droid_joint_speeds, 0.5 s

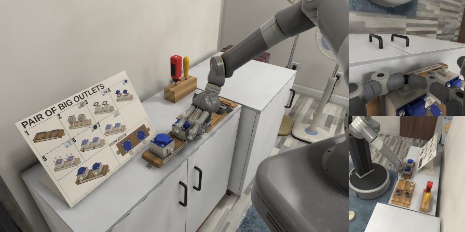R joints 33 72 40 85 -31 64 -137, 580 74 54, -29 49 -82, -42 71 57, 5, tips 0 -16 159, 30 96 176, 0 12 161, -30 95 176. Torso joints 779. Base. Camera -88 411 674, 76 -29 -58, -36 -93 -1

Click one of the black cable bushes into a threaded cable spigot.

[-0.01, 0.00, 0.00, -0.02, 0.00, 0.01, 0.00, 1.00, 0.000, -0.030, 0.022, 0.000, 0.000, 0.000, 0.000, 0.044, 0.038, 0.000, 0.000, 0.000, 0.000, 0.000, 0.000, 0.000]
